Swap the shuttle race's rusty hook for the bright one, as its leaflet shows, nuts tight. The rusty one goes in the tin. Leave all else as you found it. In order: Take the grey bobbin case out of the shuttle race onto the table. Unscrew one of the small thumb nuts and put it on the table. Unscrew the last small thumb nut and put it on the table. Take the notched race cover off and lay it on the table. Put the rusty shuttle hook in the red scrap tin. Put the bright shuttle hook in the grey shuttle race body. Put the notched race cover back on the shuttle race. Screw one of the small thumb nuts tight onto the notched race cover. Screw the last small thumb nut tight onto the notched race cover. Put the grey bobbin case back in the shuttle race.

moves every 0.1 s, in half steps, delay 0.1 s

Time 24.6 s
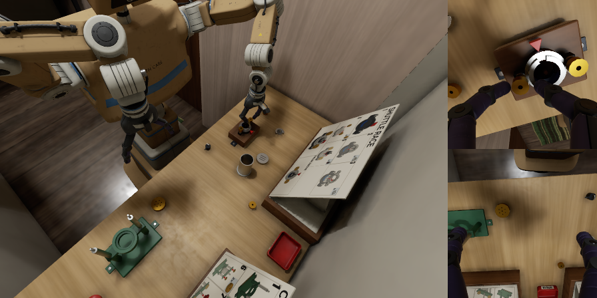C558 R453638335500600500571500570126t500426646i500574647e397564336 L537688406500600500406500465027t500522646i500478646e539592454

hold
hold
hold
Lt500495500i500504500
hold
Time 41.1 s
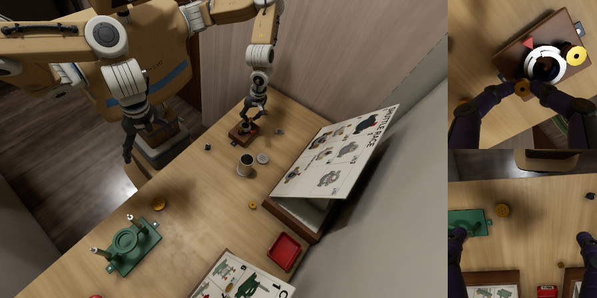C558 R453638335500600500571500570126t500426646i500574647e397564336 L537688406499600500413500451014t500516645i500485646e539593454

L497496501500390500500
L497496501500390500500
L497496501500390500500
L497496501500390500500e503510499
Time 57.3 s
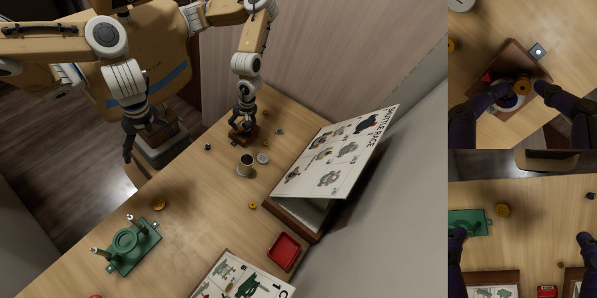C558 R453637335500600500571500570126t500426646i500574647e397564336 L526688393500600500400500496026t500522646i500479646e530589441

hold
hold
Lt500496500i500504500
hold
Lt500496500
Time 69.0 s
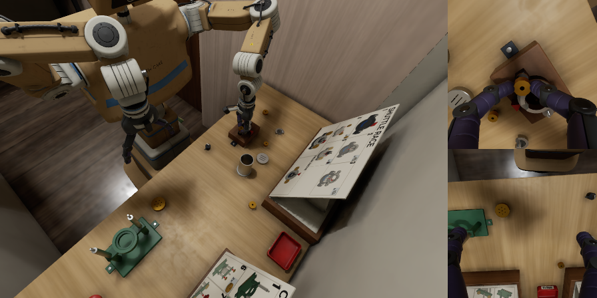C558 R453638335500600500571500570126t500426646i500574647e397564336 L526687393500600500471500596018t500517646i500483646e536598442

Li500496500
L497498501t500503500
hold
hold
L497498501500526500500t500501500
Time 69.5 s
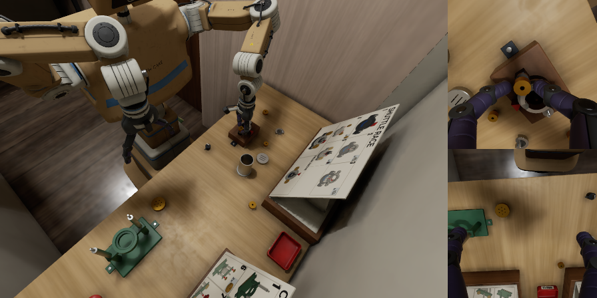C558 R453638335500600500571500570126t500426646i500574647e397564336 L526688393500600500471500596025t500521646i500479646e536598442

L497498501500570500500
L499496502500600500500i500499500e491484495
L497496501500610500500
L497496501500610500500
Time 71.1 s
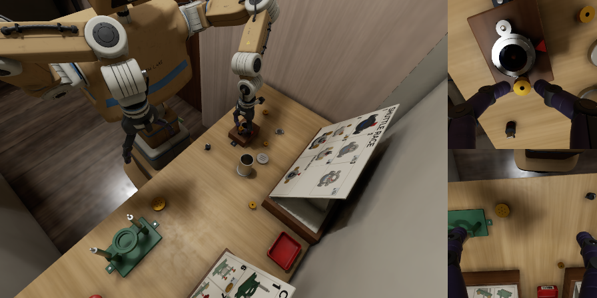C558 R453638335500600500571500570126t500426646i500574647e397564336 L526688393500600501539501408027t500522646i500478647e531590441

L499498504500608500500e501504498
L497498501500610500500e503508499
L497498501500610500500
L499496502500610500500e501502498
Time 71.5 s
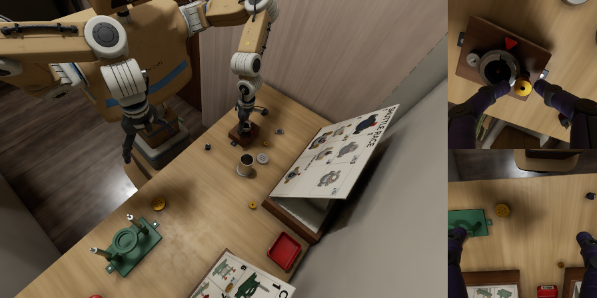C558 R453638335500600500571500570126t500426646i500574647e397564336 L526688393500600500458500409027t500522646i500478647e531590441

L497496501500610500500
L497498501500612500500e503506499
L497498501500610500500
L499498502500586500500
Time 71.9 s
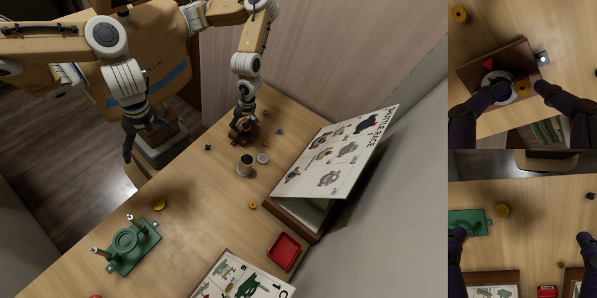C558 R453638335500600500571500570126t500426646i500574647e397564336 L526688393500600500405500469027t500522646i500478647e531590441

L499496502500544500500
hold
hold
Lt500495500i500505500
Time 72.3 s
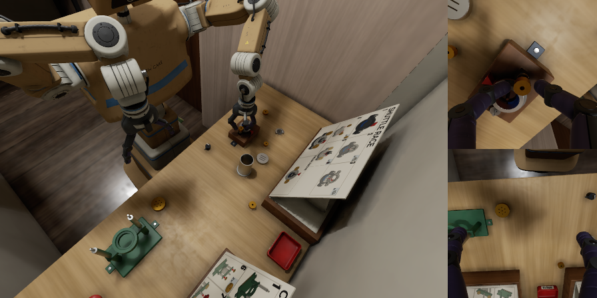C558 R453638335500600500571500570126t500426646i500574647e397564336 L526687393500600500400500498027t500522646i500478647e531589441

hold
Lt500495500i500505500
Lt500499500i500505500
Lt500499499i500502499
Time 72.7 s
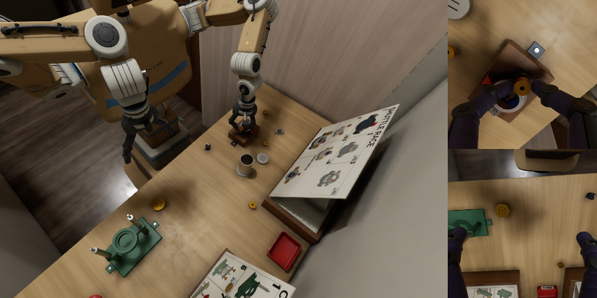C558 R453638335500600500571500570126t500426646i500574647e397564336 L526688393500600500400500498017t500517646i500484646e531589441

Lt500495498i500507497
Lt500490497i500513495
Lt500488496i500516494
L497498501500492500500i500515494
L499498502500454500500
L499496502500412500500i500516494
L499498502500394500500
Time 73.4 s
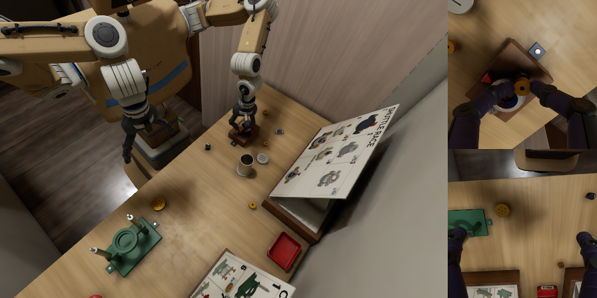C558 R453638335500600500571500570126t500426646i500574647e397564336 L526688393500600500401500483016t500516646i500484646e531590441

L499498502500390500500
L497498501500390500500
L497498501500390500500
L497498501500388500500e505514498
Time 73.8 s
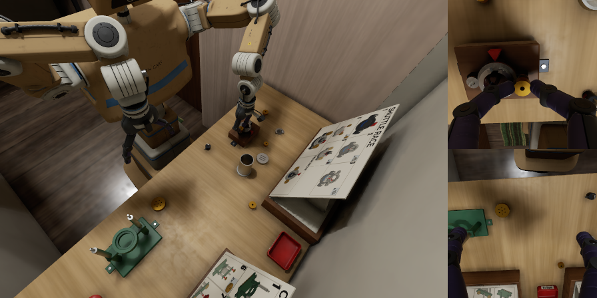C558 R453638335500600500571500570126t500426646i500574647e397564336 L526688393500600500453500411016t500516646i500484646e535595442

L497498501501390498500
L497498501501388498500
L499498502500388500500e503510499
L499498502500392500500e499502497
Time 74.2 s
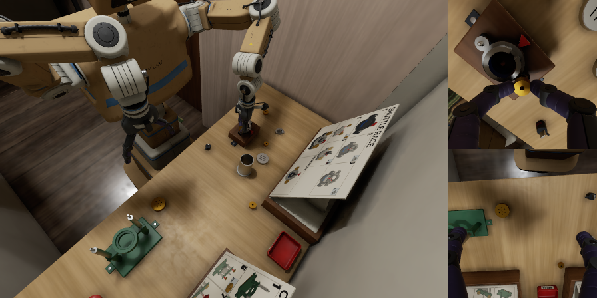C558 R453638335500600500571500570126t500426646i500574647e397564336 L526688393500600500534500406016t500516646i500484646e536598442

L497498501500390500500e499502497
L497498501500390500500e499500497
L499498502500390500500
L499498502500388500500e499500497
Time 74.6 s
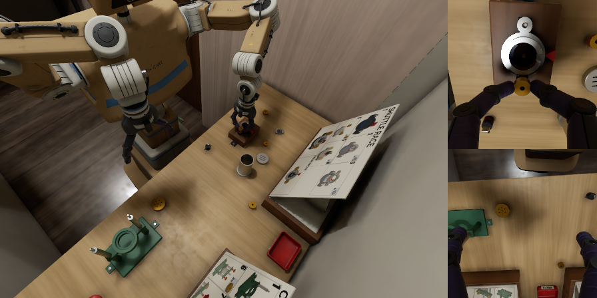C558 R453637335500600500571500570126t500426646i500574647e397564336 L526687393500600500592500461016t500516646i500484646e536598442

L499498502500388500500
L497498501500390500500e499504496
L497498501500390500500e497496497
L497498501500390500500
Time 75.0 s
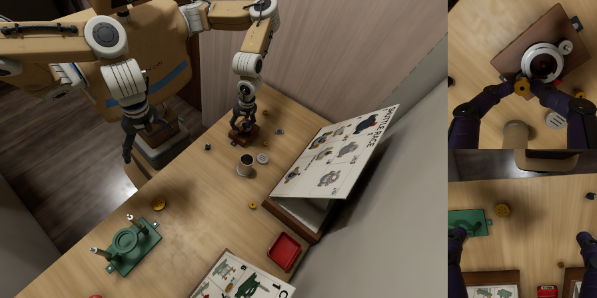C558 R453637335500600500571500570126t500426646i500574647e397564336 L526688393500600500590500543016t500516646i500484646e535597442

L497498501499392502500e499502497
L499498502499390502500
L499498502500388500500e499500497
L499498502500388500500e497498497
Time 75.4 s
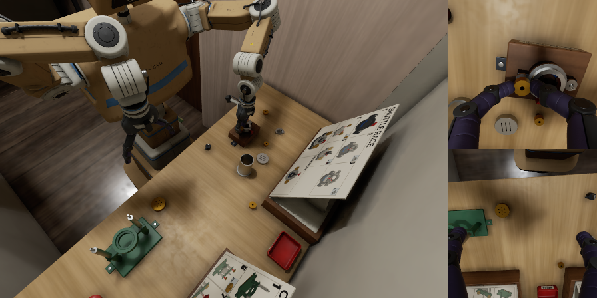C558 R453638335500600500571500570126t500426646i500574647e397564336 L526688393500600500530500596015t500516646i500484646e536598442

L497496501500398500500
L497496501500436500500
L499494502500476500500
L499490504
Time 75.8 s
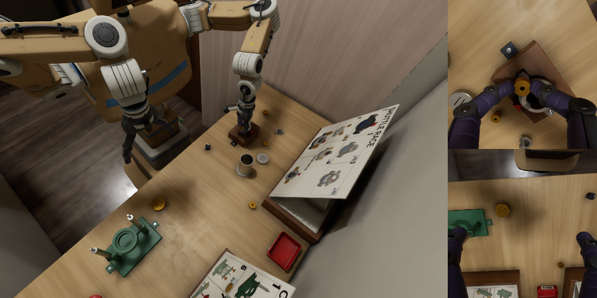C558 R453638335500600500571500570126t500426646i500574647e397564336 L526687393500600500471500596015t500516646i500484646e536599442

L497486503
L497482501e492484497
L497480501e491480497
L497486501
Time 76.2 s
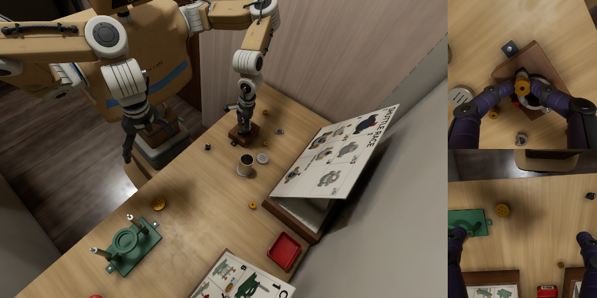C558 R453637335500600500571500570126t500426646i500574647e397564336 L526685393500600500471500596015t500516646i500484646e535595443

hold
hold
hold
L480484486500540500500
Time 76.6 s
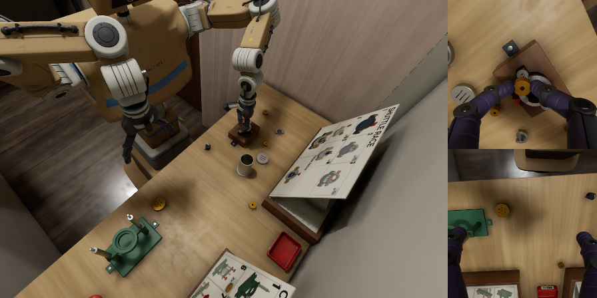C558 R453638335500600500571500570126t500426646i500574647e397564336 L526684393500600500471500596015t500516646i500484646e535595443

L461474467500580500500
L444484450500594500500
L434506442500594500500e446492433
L440540448500594500500e451510435
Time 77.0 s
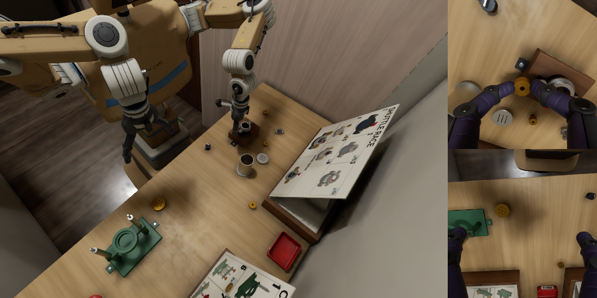C558 R453637335500600500571500570126t500426646i500574647e397564336 L517681384500600500526500597015t500516646i500484646e529592436

L458568463498594499500e463530444
L477576481498594499500
L489572494497590501500
L496552501497556501500
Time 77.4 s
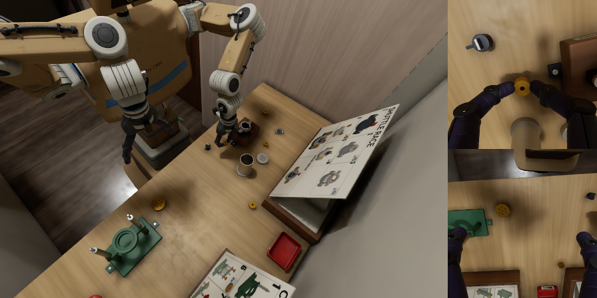C558 R453638335500600500571500570126t500426646i500574647e397564336 L509697377500600501587500550015t500516646i500484646e520598423

L499534504498520499500
L499518504
L501510504
hold
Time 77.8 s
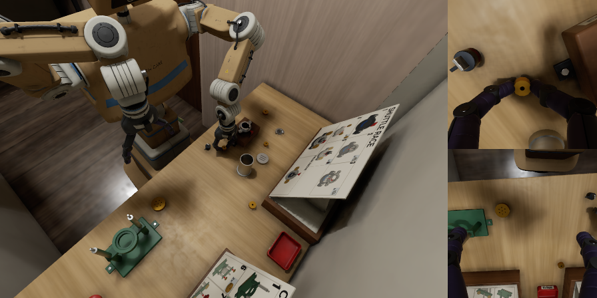C558 R453638335500600500571500570126t500426646i500574647e397564336 L509703377500600500591500542015t500516646i500484646e520601422

L499500502
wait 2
Lt500492497i500511496
Lt500497499i500504499
Lt500501500i500499500
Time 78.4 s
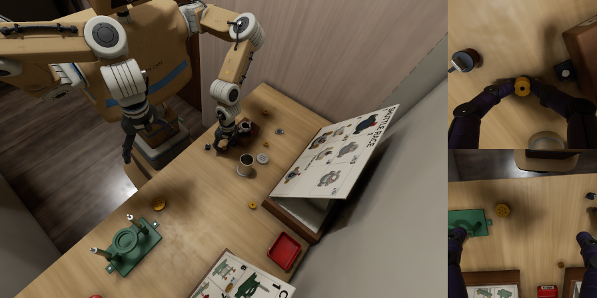C558 R453638335500600500571500570126t500426646i500574647e397564336 L509703377500600500591500542015t500516646i500484646e521602422

Lt500503500i500497500
Lt500505500i500495500
Lt500506500i500494500
Lt500504500i500496500
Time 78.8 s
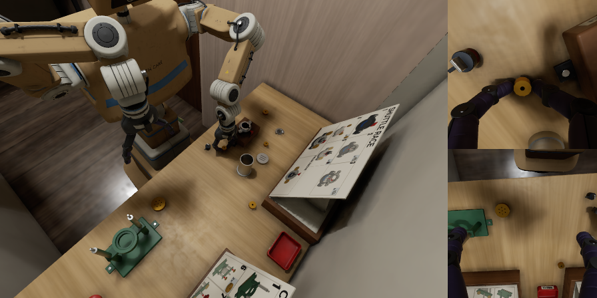C558 R453638335500600500571500570126t500426646i500574647e397564336 L509703377500600500591500542024t500521646i500480646e521602422

hold
L499494502
L499472502
L499454502
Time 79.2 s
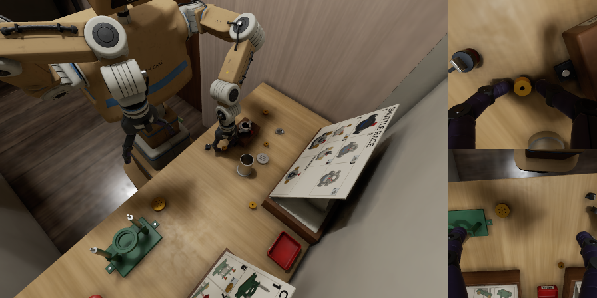C558 R453638335500600500571500570126t500426646i500574647e397564336 L509702377500600500591500542029t500523646i500477646e521601422

L499464504
L499484504
hold
hold
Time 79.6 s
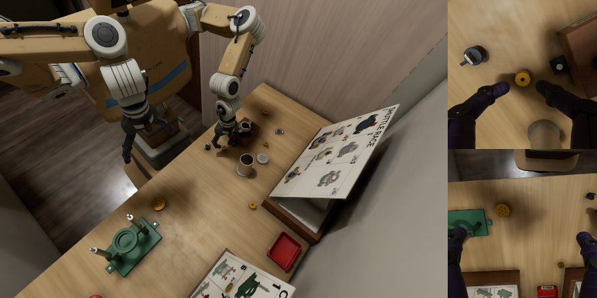C558 R453638335500600500571500570126t500426646i500574647e397564336 L509697377500600500591500542029t500523646i500477646e521598424

hold
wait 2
L501498503
hold
hold
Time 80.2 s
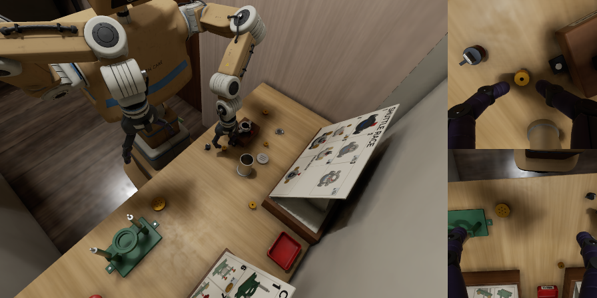C558 R453638335500600500571500570126t500426646i500574647e397564336 L509697377500600500591500542029t500523646i500477646e521598423

hold
L502466507500510500500t500512500i500488500
L510436514500518500500t500513500i500487500
L531428537500522500500t500510500e511442545
L555438559500524500500
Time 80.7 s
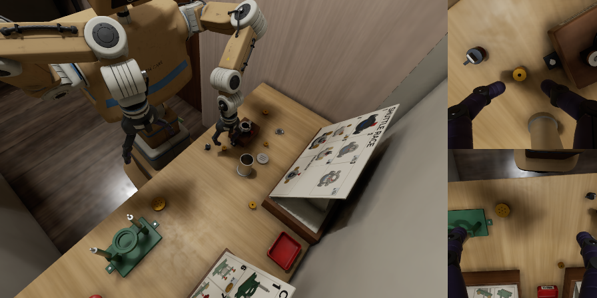C558 R453638335500600500571500570126t500426646i500574647e397564336 L511688379500600500594500534050t500534646i500467647e522589429

L572462576502524501500
L577488579502522501500e555502576
L564504568500522500500e554526562
L547510551502520501500e538524546
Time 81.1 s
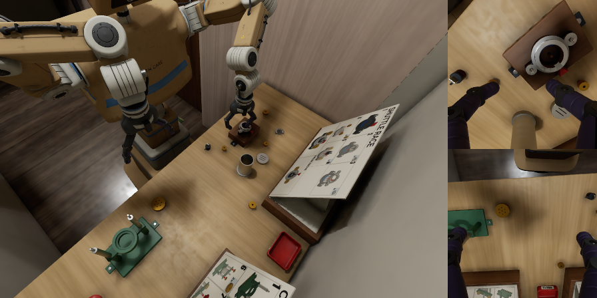C558 R453638335500600500571500570126t500426646i500574647e397564336 L525682392500600500598500519055t500536646i500465647e530586442

L524506528503512499500
hold
hold
L497498501500500500500
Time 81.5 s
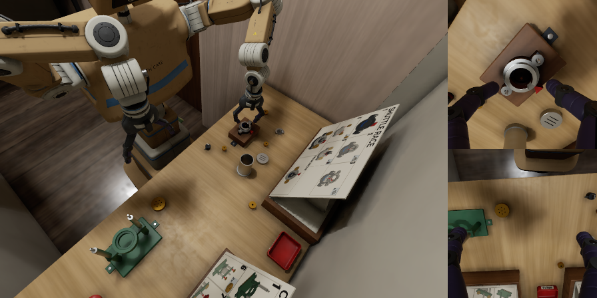C558 R453638335500600500571500570126t500426646i500574647e397564336 L532684399500600500600500509055t500536646i500465647e535589449

hold
hold
L496510499
L494524498
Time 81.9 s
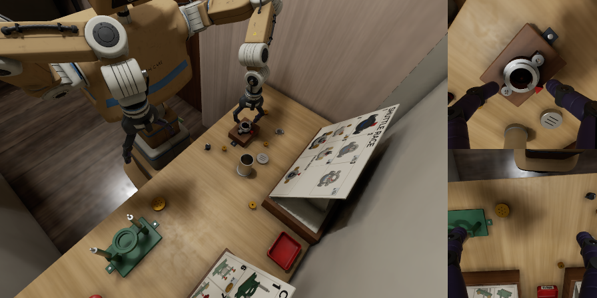C558 R453637335500600500571500570126t500426646i500574647e397564336 L532684399500600500600500509055t500536646i500465647e535589448

L496524499
L497516501
L497512501
L497512501
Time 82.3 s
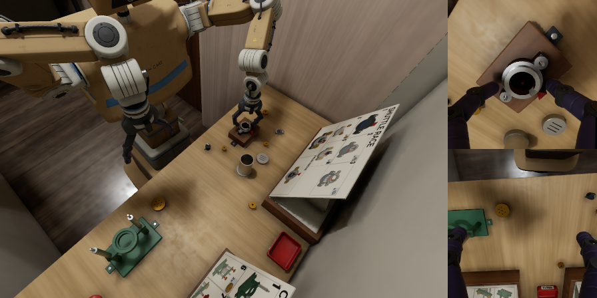C558 R453638335500600500571500570126t500426646i500574647e397564336 L531689399500600500600500509055t500536646i500465647e536592447

hold
L499500502
hold
hold
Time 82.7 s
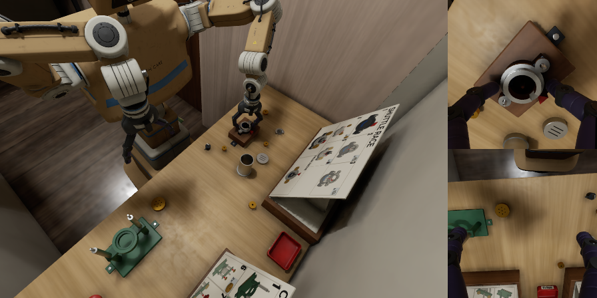C558 R453638335500600500571500570126t500426646i500574647e397564336 L531691399500600500600500509055t500536646i500465647e536593447

hold
hold
hold
L498496499
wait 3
Lt500495500i500505500
hold
Lt500495500i500505500
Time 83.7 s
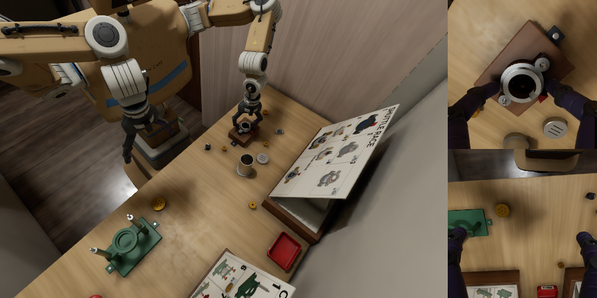C558 R453638335500600500571500570126t500426646i500574647e397564336 L531691399500600500600500509048t500533646i500468647e536593447

Lt500495500i500505500
Lt500495500i500505500
Lt500499500i500501500
Lt500496499i500507499
Lt500494498i500508498
L497496501t500493498i500509498
L497490501t500493499i500510498
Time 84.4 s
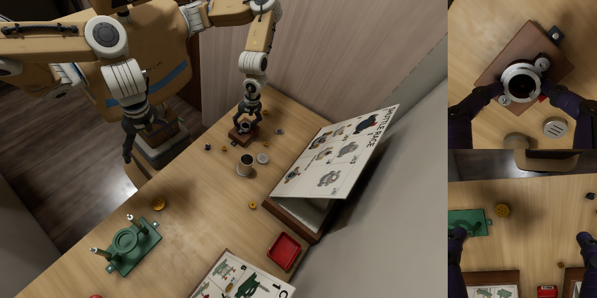C558 R453638335500600500571500570126t500426646i500574647e397564336 L531690399500600500600500509041t500529646i500472646e536593447

L497480501t500492498i500511497
L497470501t500491498i500512497
L513464511500496500500t500490498i500514497
L542462526500488500500t500489497i500515496e512496532
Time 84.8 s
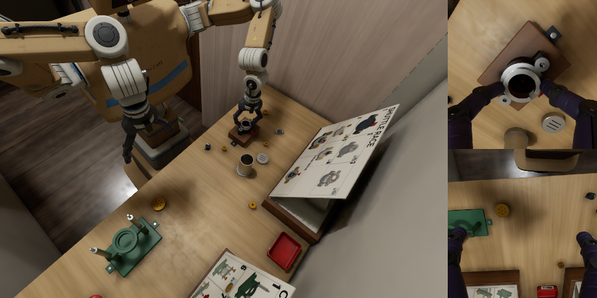C558 R453638335500600500571500570126t500426646i500574647e397564336 L532686399500600500600500510040t500528646i500472646e536591448

L572470541500480500500t500489497i500517496
L592484551500478500500
L603494557501478498500
L605498558501478498500
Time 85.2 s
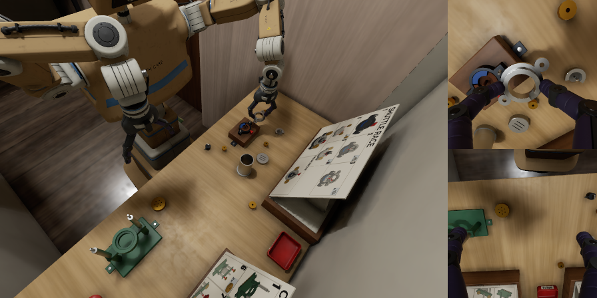C558 R453638335500600500571500570126t500426646i500574647e397564336 L549682408499600500597501524039t500528646i500472647e539591457

L603498557501478498500
L603498557501478498500
L594516552501478498500
L580550544501478498500e517558489
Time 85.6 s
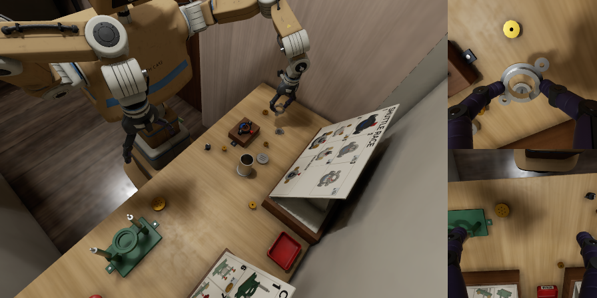C558 R453637335500600500571500570126t500426646i500574647e397564336 L574683422499600500591501542039t500528646i500472647e543596464

L558576534501476498500e518574485
L529586519501476496500e514574486
L509572505501482496500e509564486
L500548500e506542489
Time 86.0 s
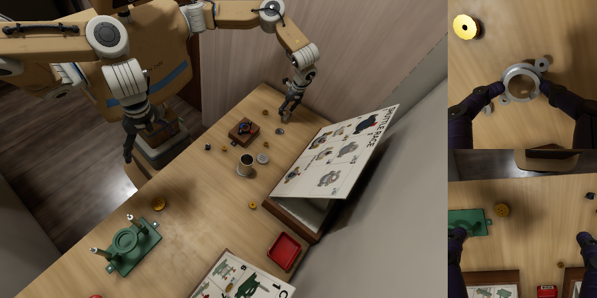C558 R453637335500600500571500570126t500426646i500574647e397564336 L583700426499600500583500556039t500528646i500472647e546611462

L496526501
L494512500
L496504499
hold
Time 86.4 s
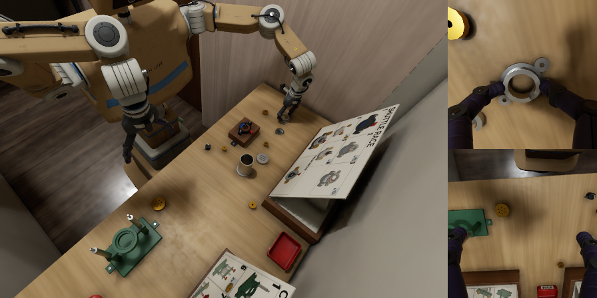C558 R453637335500600500571500570126t500426646i500574647e397565336 L582704426500600500583500556039t500528646i500472647e546613462

L497500501
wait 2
Lt500494499i500509498
Lt500499500i500501500
Lt500502500i500498500
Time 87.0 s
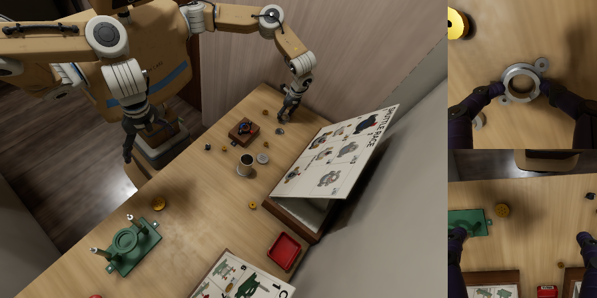C558 R453638335500600500571500570126t500426646i500574647e397565336 L582704426500600500583500556039t500528646i500472646e546613462

Lt500504499i500496500
Lt500507500i500493500
Lt500507500i500493500
Lt500504500i500494500
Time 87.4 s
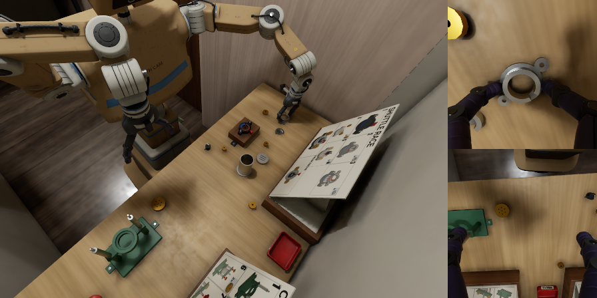C558 R453638335500600500571500570126t500426646i500574647e397565336 L583705426500600500583500556051t500534646i500467646e546613462

Lt500501500
L496484501
L496462501i500500501
L496456501i500502500
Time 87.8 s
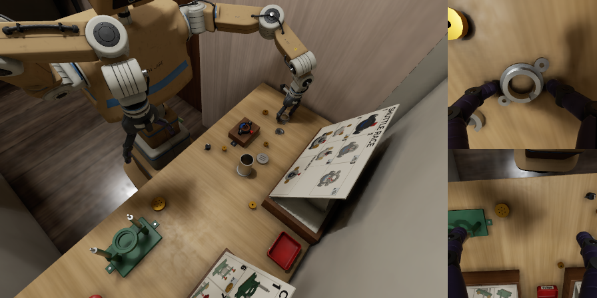C558 R453638335500600500571500570126t500426646i500574647e397565336 L583704426500600500583500556057t500536646i500463646e546613462

L496474501
hold
hold
hold
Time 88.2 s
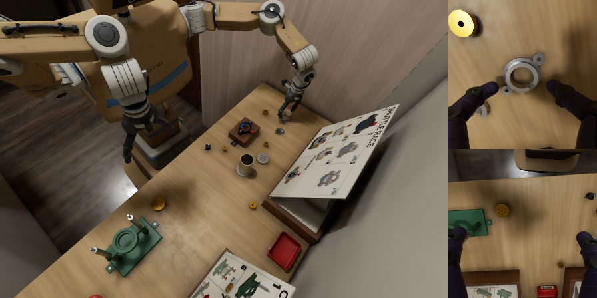C558 R453637335500600500571500570126t500426646i500574647e397565336 L583699426500600500583500556055t500536646i500464646e546610463

hold
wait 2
L494496500
hold
hold
